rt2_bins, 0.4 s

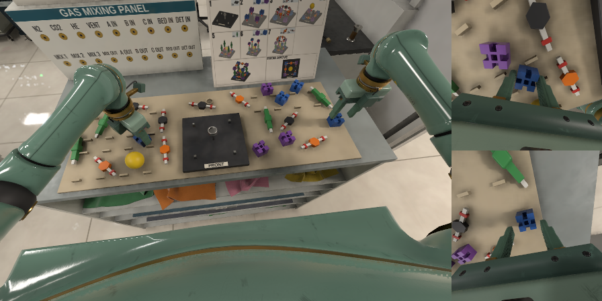R 454 -425 942, 0 -1 -100, -3 -100 1, 51. L 455 226 913, -1 1 -100, -66 -75 0, 40. Base. Camera 120 -7 1388, 48 -5 -88, -11 -99 0

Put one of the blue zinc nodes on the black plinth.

0 128 128 128 128 128 128 137 128 127 138 128 128 128 255 128 128 128
